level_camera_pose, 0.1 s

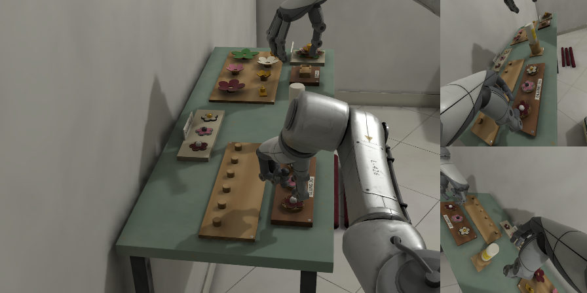R 149 452 1157, 0 100 0, -96 0 -26, 53, tips 13 16 134, 25 86 135, 6 85 136, -11 86 131. L 100 593 844, 10 99 5, 51 0 -86, 10, tips 17 -32 122, 18 -70 124, 6 -47 80, -11 -43 71. Camera 645, -2 51 86, 100 5 0
R537613539500600500404500474053t500500500i500500500m500500500r500500500 L525648461510599505551500414010t500500500i500500500m500500500r500500500

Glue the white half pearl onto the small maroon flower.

Rt500499500r500499500 L518642457510599505551500414010t500499500i500501500r500500499
